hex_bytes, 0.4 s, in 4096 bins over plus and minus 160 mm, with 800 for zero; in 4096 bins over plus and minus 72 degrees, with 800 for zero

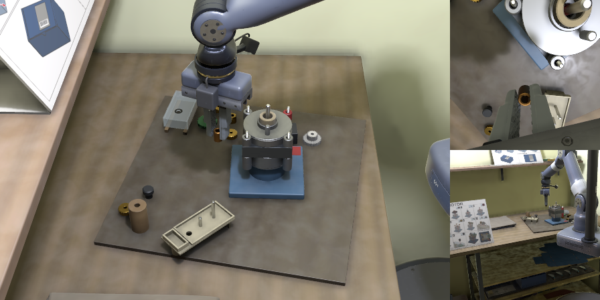R -28 792 970, 0 100 0, 90 0 -43, 15. Camera 942, -1 65 76, 100 2 0

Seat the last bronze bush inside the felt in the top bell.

A9BA5B5748037FA8A9FFD
